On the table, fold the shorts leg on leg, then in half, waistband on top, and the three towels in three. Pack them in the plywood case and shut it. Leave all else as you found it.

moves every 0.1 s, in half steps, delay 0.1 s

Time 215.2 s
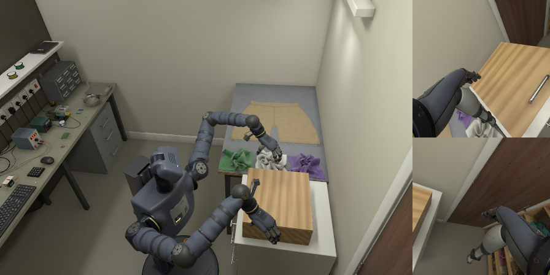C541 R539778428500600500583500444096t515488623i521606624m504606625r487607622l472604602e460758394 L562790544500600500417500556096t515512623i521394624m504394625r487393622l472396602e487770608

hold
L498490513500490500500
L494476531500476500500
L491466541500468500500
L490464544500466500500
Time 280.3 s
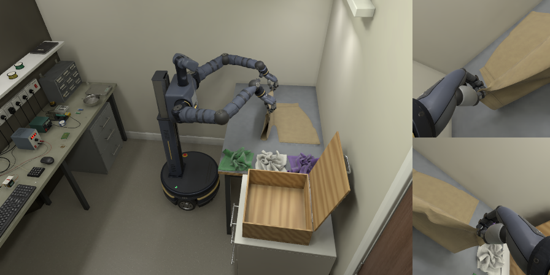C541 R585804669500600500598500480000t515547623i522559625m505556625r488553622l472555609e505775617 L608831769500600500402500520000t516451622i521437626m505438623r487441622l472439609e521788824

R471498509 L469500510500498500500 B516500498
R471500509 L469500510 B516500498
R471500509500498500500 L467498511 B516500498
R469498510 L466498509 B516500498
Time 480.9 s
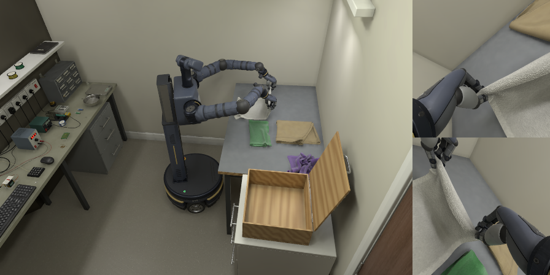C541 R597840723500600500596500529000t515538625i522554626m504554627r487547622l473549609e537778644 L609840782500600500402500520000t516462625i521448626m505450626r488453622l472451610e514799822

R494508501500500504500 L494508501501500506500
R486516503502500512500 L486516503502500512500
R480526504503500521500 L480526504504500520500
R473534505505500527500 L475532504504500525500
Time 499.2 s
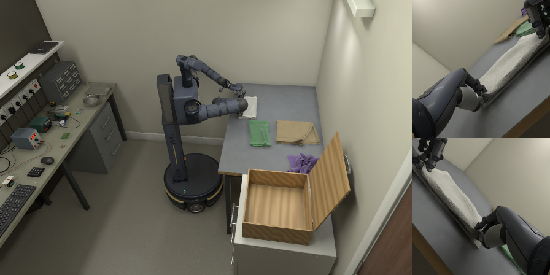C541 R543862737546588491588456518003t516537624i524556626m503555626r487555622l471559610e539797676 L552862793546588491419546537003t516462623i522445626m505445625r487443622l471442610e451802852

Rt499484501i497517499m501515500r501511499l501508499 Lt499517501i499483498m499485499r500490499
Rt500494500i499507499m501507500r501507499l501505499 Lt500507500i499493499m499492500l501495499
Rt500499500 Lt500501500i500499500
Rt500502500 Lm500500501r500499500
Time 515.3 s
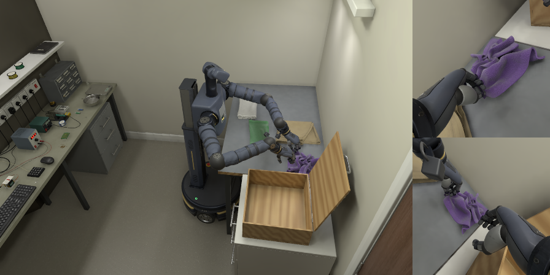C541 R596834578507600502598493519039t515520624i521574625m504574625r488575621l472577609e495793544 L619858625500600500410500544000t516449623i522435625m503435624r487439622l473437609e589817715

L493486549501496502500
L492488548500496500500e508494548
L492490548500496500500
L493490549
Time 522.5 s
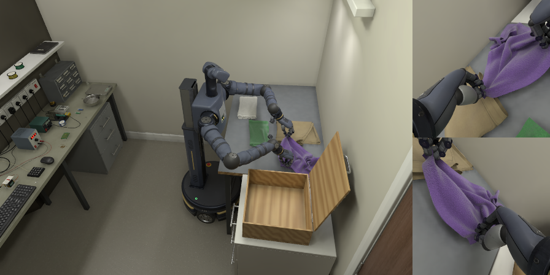C541 R604859599501600500599499515001t516534624i521549625m504550624r488547622l472549609e513799550 L614849653501600500408501539000t516449623i522435625m503435624r487439622l473437609e590816743

R499450482500504496500 L505484484498510496500
R501450481e485476494 L504482482500510496500e503496494
R501452481501502497500 L504480482500510496500e505484488
R500450479498500496500 L502476483500508496500e506476490
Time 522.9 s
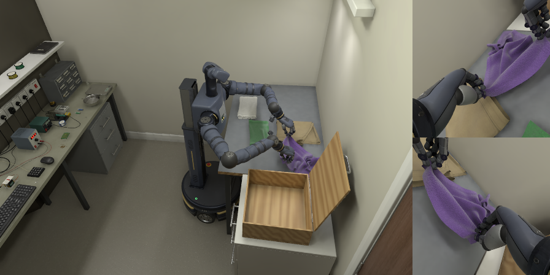C541 R604848595504600499599496513001t516534624i521549625m504550624r488547622l472549609e510795549 L615846650504600499411504546000t516449623i522435625m503435624r487439622l473437609e591815742

R500450479497498495500 L500466484500506496500e505478488
R498452480 L498460483500504496500
R499454478500498496500 L499452482500502496500
R499454478500496496500 L500452484498502496500
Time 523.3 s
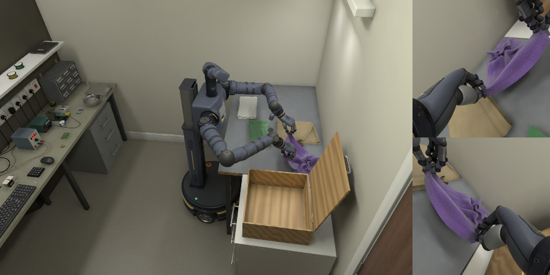C541 R604836590507600498599493513001t516534624i521549625m503550624r488547622l472549609e506791547 L615838646508600499414508550000t516449623i522434625m503435624r487439622l473437609e592809738

R498462480498496496500 L500456487498504496500
R497474486 L499466489
R499488494499500498500 L500482496
hold
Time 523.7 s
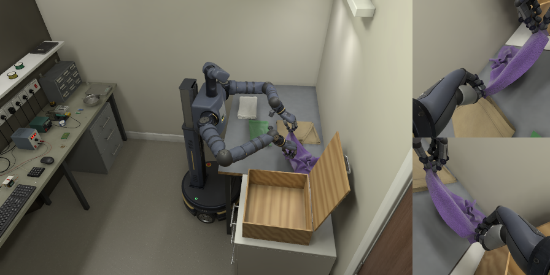C541 R604829586510599498598490515001t516534624i521549625m503550624r488547622l472549609e504790547 L615829643510599498415510552000t516449623i522434625m503435624r487439622l473437609e593805736

R500500500
hold
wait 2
R500498500 L500498500
R500486500 L497486499
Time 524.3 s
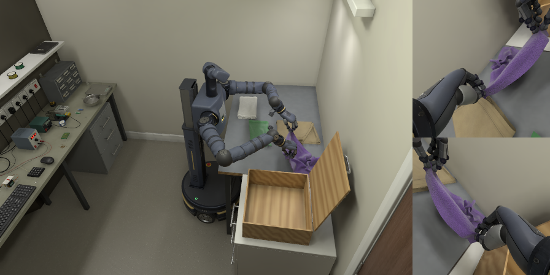C541 R604829586510599498598490515001t516534624i521549625m503550624r488547622l472549609e504790547 L616829643510599498415510552000t516449623i522434625m503435624r487439622l473437609e593805736

R497468499 L497468499501500497500
R494450497501500497500 L495450498500500496500
R493436495500500496500 L492436498e502458492
R491432496498500496500 L490432499501500497500
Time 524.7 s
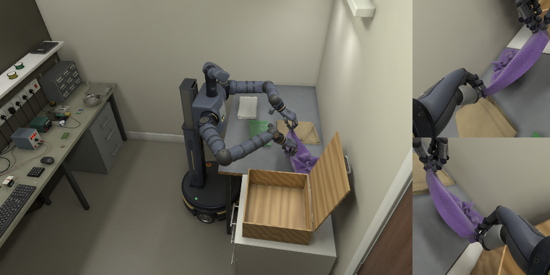C541 R603821586512599498598489515001t516534624i521549625m503550624r488547622l472549609e503787547 L615821643512599497415511552000t516449623i522434625m503435624r487439622l473437609e593799734

R489432497498500496500e492472502 L490432499500500496500
R488434495 L487434498
R485434494501500497500m501490495 L486434499498500496500
R484436495500500496500 L486436499
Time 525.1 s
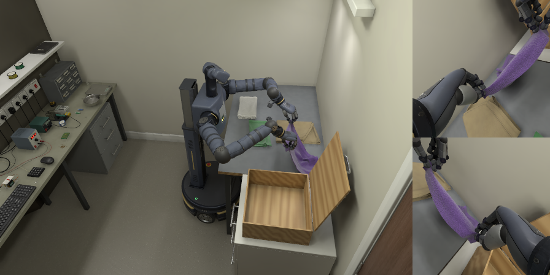C541 R601807585514599497598487515001t516534624i521549625m503550624r488547622l472549609e501782547 L613807642514599497415513552000t516449623i522434625m503435624r487439622l473437609e593791731

R482438496t504537482 L483438498500500496500
R482438496498500496500t504538481m503490495 L483438498
R482438496 L481438499501500497500
R478438498499500498500m503489495 L478438501501500497500
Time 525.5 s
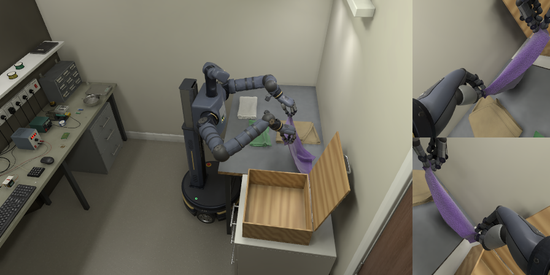C541 R598793584517598497597484516001t516534624i521549625m502550625r488547622l472549609e500779547 L609793642516599497416516552000t516449623i522434625m503435624r487439622l473437609e592783728

R474438498499500498500 L473440501498500496500
R469440501499500498500 L470440503e488452495
R464440501499500498500 L465440503499500498500e483436502
R461442503501500497500 L462442505501500497500e480434504
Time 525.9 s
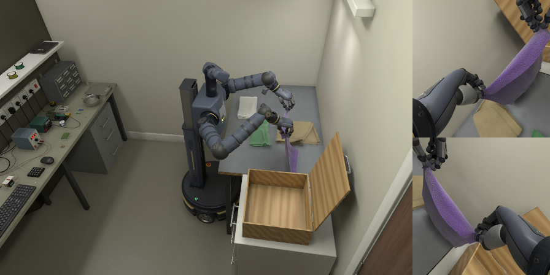C541 R593782584518598496597482516001t516534624i521549625m502550625r488547622l472549609e498776548 L604782642518598496416518552000t516449623i522434625m503435624r487439622l473437609e590777726

R456446503 L457446505501500497500e477436508
R455452504499500498500 L455450506e475438509
R455454506 L454454507499500498500e472438511
R450458509 L450460509e470444512
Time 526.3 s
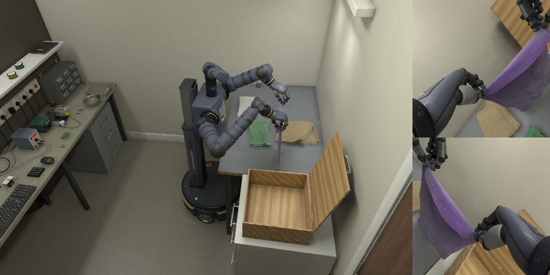C541 R584770584520598496597481515001t516534624i521549625m502550625r488547622l472549609e494773548 L595770643520598496416519551000t516449623i522434625m503435624r487439622l473437609e585762728

R447464508 L448464510e468446513
R454474507 L455472509e473458510
R466482505 L464482506e479468507
R483492502 L483492502e487482505
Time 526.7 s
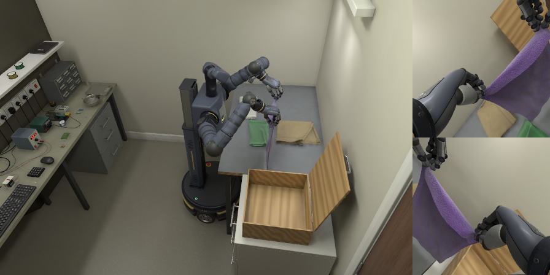C541 R573762586521598496597480515001t516534624i521549625m502550625r488547622l472549609e490771548 L585762644521598495417520551000t516449623i522434625m503435624r487439622l473437609e579751730

R496498502 L496498502
hold
hold
hold
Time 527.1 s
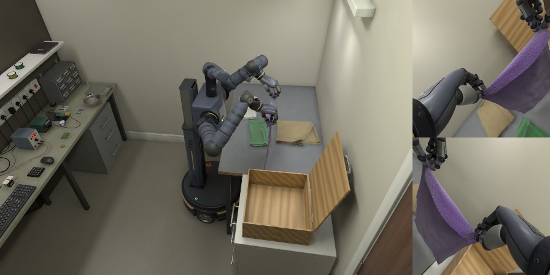C541 R571761586520598496597481516001t516534624i521549625m502550625r488547622l472549609e490771548 L583761645520598496416520551000t516449623i522434625m503435624r487439622l473437609e577749731

hold
hold
hold
hold
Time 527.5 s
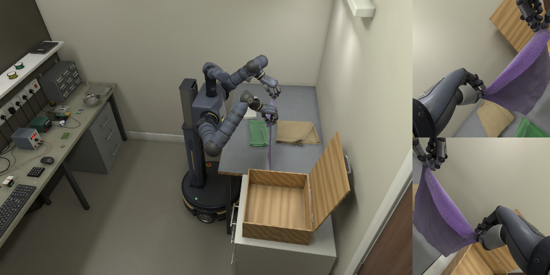C541 R571761586520598496597481516001t516534624i521549625m502550625r488547622l472549609e490771548 L582761645520598496417520551000t516449623i522434625m503435624r487439622l473437609e577749731

hold
hold
hold
hold
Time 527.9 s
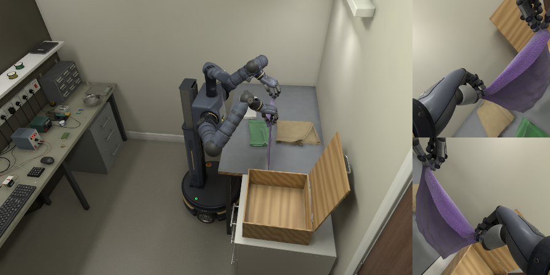C541 R571761586520598496597481516001t516534624i521549625m502550625r488547622l472549609e490771548 L582761645520598496417520551000t516449623i522434625m503435624r487439622l473437609e577749731

hold
hold
hold
hold
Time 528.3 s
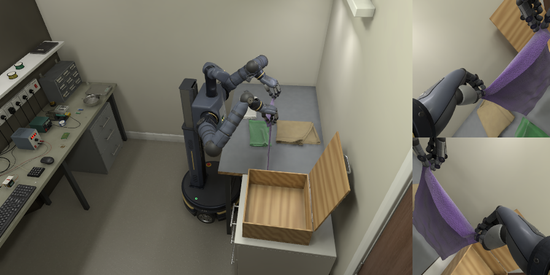C541 R571761586520598496597481516001t516534624i521549625m502550625r488547622l472549609e490771548 L582761645520598496417520551000t516449623i522434625m503435624r487439622l473437609e577749731

hold
hold
hold
hold
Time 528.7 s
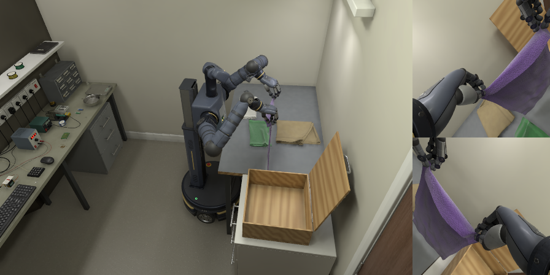C541 R571761586520598496597481516001t516534624i521549625m502550625r488547622l472549609e490771548 L582761645520598496417520551000t516449623i522434625m503435624r487439622l473437609e577749731

hold
hold
hold
hold
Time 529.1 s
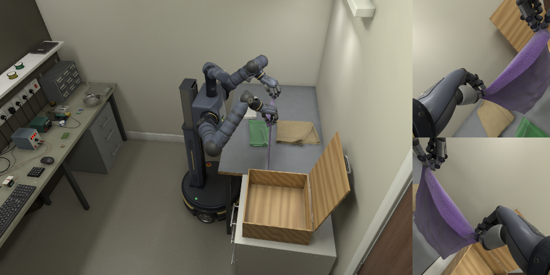C541 R571761586520598496597481516001t516534624i521549625m502550625r488547622l472549609e490771548 L582761645520598496417520551000t516449623i522434625m503435624r487439622l473437609e577749731

hold
hold
hold
R490508499 L491510500
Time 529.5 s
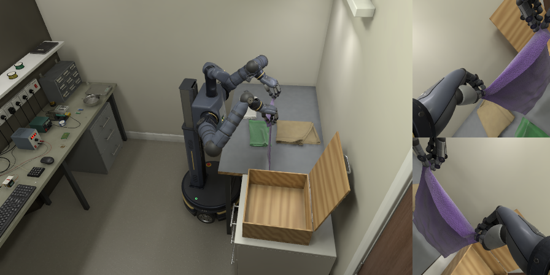C541 R571761586520598496597481516001t516534624i521549625m502550625r488547622l472549609e490771548 L582761645520598496417520551000t516449623i522434625m503435624r487439622l473437609e577749731

R483516498 L484524500
R483526498 L483538498
R490536499e475518491 L490548499
R509544500 L510550501
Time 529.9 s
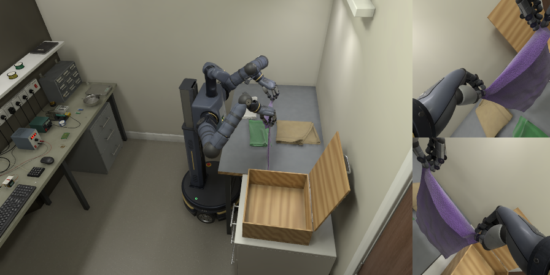C541 R568765586520598496597481516001t516534624i521549625m502550625r488547622l472549609e487773546 L580766644521598496417520551000t516449623i522434625m503435624r487439622l473437609e578750730

R529544503 L530546504
R545536503 L546536505
R554524503 L554524503
R555518500 L556520502
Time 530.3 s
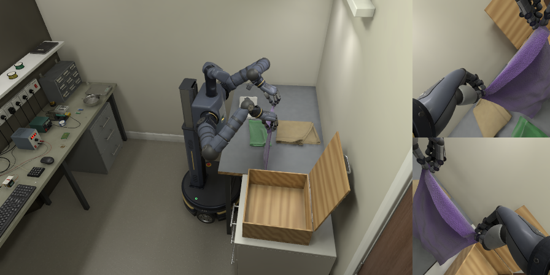C541 R573774586520598496597481516001t516534624i521549625m502550625r488547622l472549609e487776545 L585776645520598496417520551000t516449623i522434625m503435624r487439622l473437609e582756733

R554520498 L555520500501500502500
R551524497501500502500 L551524497
R549530494 L550530496501500502500
R548534492499500503500e523500505 L549532494500500504500e509522504
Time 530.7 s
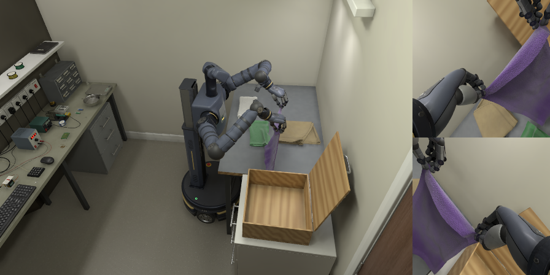C541 R586779586519598497597482516001t516534624i521549625m502550625r488547622l472549609e496776547 L598781644519598496416518552000t516449623i522434625m503435624r487439622l473437609e586763735

R545534491499500503500e523498505 L546534493e508520502
R544532492500500504500 L544536492500500504500
R545534491502500504500 L545534491502500504500
R547536490502500504500 L548536492502500504500
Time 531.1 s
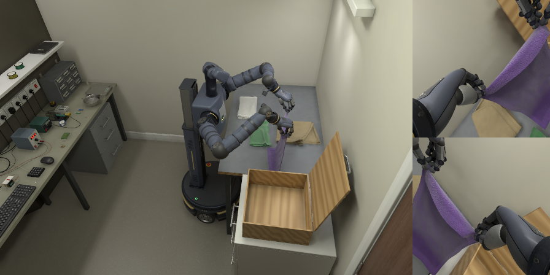C541 R595786585516599497598484516001t516534624i521549625m502550625r488547622l472549609e500776548 L607788643516599497416516552000t516449623i522434625m503435624r487439622l473437609e587766735

R544536490500500504500m503489494 L545536491500500504500
R544536492500500504500 L544536492500500504500
R544536492500500504500 L544536492500500504500
R543538490500500504500 L544536492500500504500
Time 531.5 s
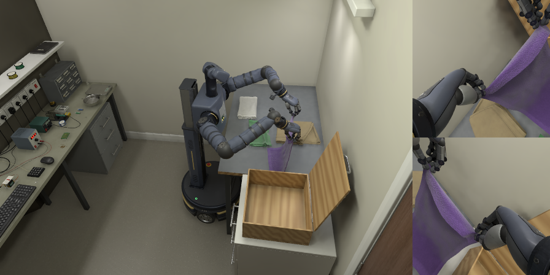C541 R606795583512599498598488516001t516534624i521549625m502550625r488547622l472549609e509778550 L618797641512599498415512552000t516449623i522434625m503435624r487439622l473437609e590774733

R544536490500500504500 L545536491500500504500
R544538490500502504500e533504514 L544536490502498504500
R541536491500500504500e528502514 L540538490502500504500
R532530492502500504500 L532530492500500504500e501512490
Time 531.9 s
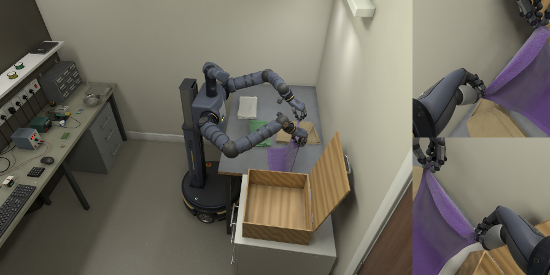C541 R615802581509600498598492515001t516534624i521549625m502549625r488547622l472549609e514779552 L626804639509600498415509552000t516449623i522434625m503435624r487439622l473437609e591778731

R523520492 L523522497
R511510496 L511508499
hold
hold
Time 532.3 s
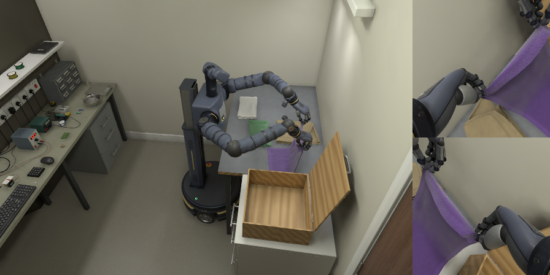C541 R620807579507600499599493515001t516534624i521549625m502549625r488547622l472549609e519781554 L632809638507600498415507552000t516449623i522434625m503435624r487439622l473437609e591780729

L500500500
hold
hold
hold
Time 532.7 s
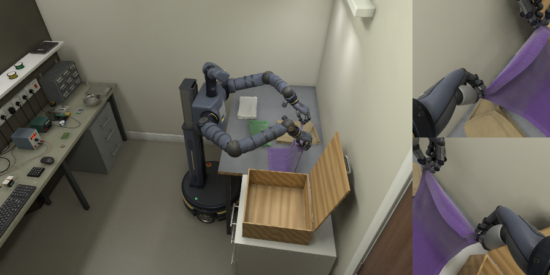C541 R620807579507600499599493515001t516534624i521549625m502550625r488547622l472549609e518781554 L632809638507600498415507552000t516449623i522434625m503435624r487439622l473437609e591780729

hold
hold
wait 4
R508508498 L502506499500498500500
R516516496499498498500 L507516496501496497500
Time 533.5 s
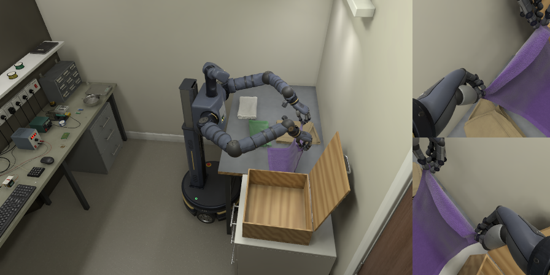C541 R620807579507600499599493515001t516534624i521549625m502550625r488547622l472549609e518781554 L632809638507600498415507552000t516449623i522434625m503435624r487439622l473437609e591780729

R525528491500496496500 L513528495500494496500
R533534489499496494500 L517534493499492494500
R534540488499496494500 L519536492499492494500
R534540491499496494500 L519538494499492494500
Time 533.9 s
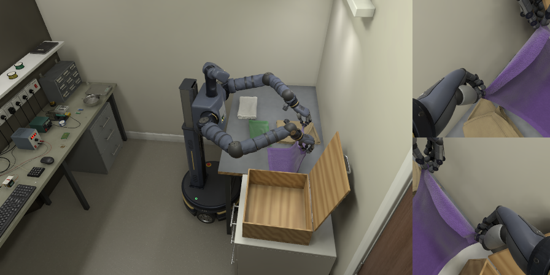C541 R625812578510599499598490517001t516534624i521549625m502550625r488547622l472549609e521784555 L634814636510599498413510548000t516449623i522434625m503435624r487439622l473437609e592782728

R532540492499496494500 L522540495499492494500
R532540492498496492500 L524540494499492494500
R532540492499496494500 L524538494499492494500
R532540492499498494500 L524540494499492494500e500516488
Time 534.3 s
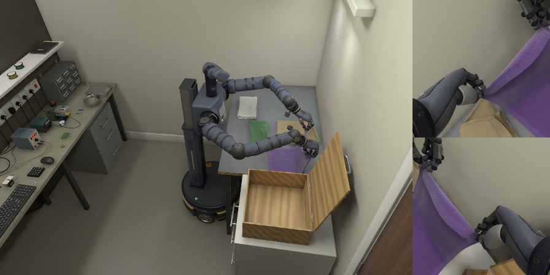C541 R633821576515599498597486521001t516534624i522550625m502550625r488547622l472549609e525789557 L639823635515599498411514542000t516448623i522434625m503435624r487439622l473437609e592787725

R536542492500500496500 L530542493498494496500e500514487
R537546493 L534544495500496500500e500522479
R537546493500502500500 L537544496500496500500e499526485
R536544494500504500500 L536544494
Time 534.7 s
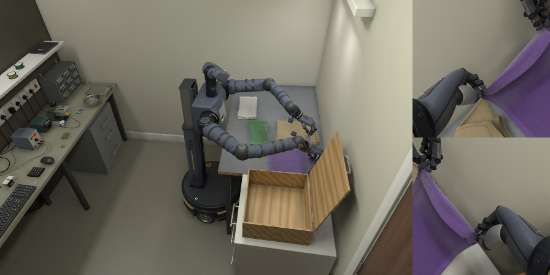C541 R641832574517599498596484521001t516534624i522550625m502550625r488547622l472549609e532795562 L646833633517599499409516538000t516448623i523434625m503435624r487439622l473437609e592792721

R525542496501504502500 L528542496500498500500
R512540498500504504500 L515538499500496504500
R497536499501504515500 L500534500501496515500
R485530501503504526500 L487532500503496526500
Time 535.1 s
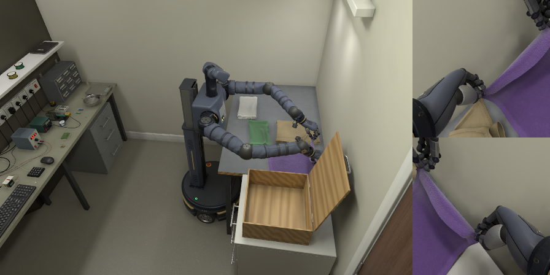C541 R646840573515599499597485519001t516534624i522550625m502550625r488547622l472549609e536798565 L651841633515599499408515536000t516448623i523434625m503435624r487439622l473437609e592796718

R474530503503504530500 L474530503503496530500
R467530502503504530500 L469530506503496530500
R463530504503502530500 L466530505503498530500
R465532503503502530500 L468530504503498530500
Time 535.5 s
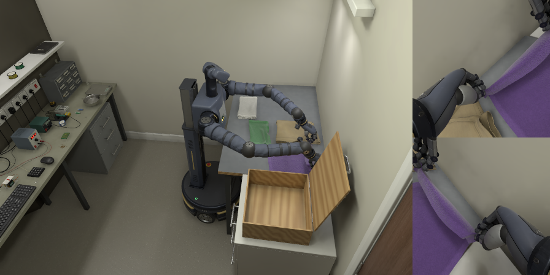C541 R639848574492600501598508516001t516533624i521549625m502549625r488547622l472549609e541798570 L645849633492600501406492533000t516448623i523434625m503435624r487439622l473437609e591800714

R465536503503500530500e518498520 L468530504503500530500
R465538503502500529500 L468534504503500530500e494512489
R465536503501500527500 L465534503504500528500
R463534504502500524500 L466532505503500523500
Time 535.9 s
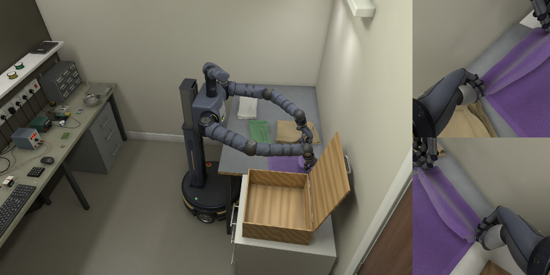C541 R632855575473596503595526516001t516533624i521549625m502549625r488547622l472549609e543799573 L638855634472596502409473533000t516448622i523434625m503435624r487439622l473437609e590803712

R470528503502500520500 L471528505503500519500
R479520503501500515500t504539480 L479520503500500513500
R488510502 L488508502
L496502502501500502500
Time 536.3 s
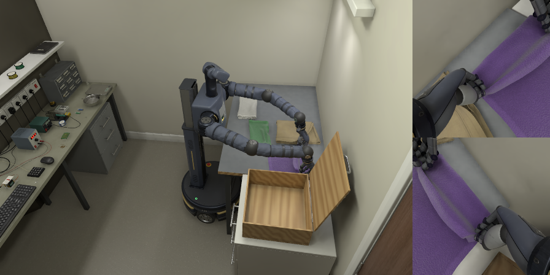C541 R625861575459591504590540516001t516533624i521549625m502549625r488547622l472549609e545801575 L631861634459591504414460532000t516448622i523435625m503435624r487439622l473437609e590806711

hold
hold
hold
hold
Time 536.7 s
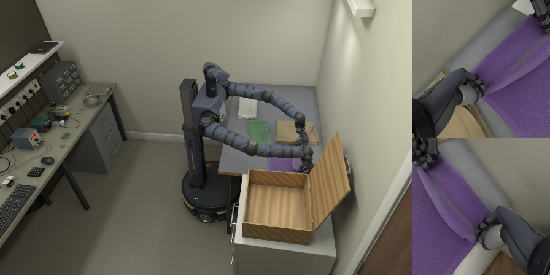C541 R624861575458591504590541516001t516533624i521549625m502549625r488547622l472549609e545801575 L631861634458591504415459532000t516448622i523435625m503435624r487439622l473437609e590806711

R499502498 L498502501
R497506499t503533485i498484492m503495497r499504501l499504500 L496504502t503477487i498518494m501503499r500498500l500498500
Rt501513495i500505500m501507500r498517503l498514501 L498506501t501502498i498506498m501498500r500493500l499493500
Rt499492500i500518501m500517501r499522502l499521501 Lt500522502i498494500m500492502r501490500l500490500
Rt499485501i500521501m500520501r500520499l501520500 Lt501528502i498491500m500491502r501490500l500489500
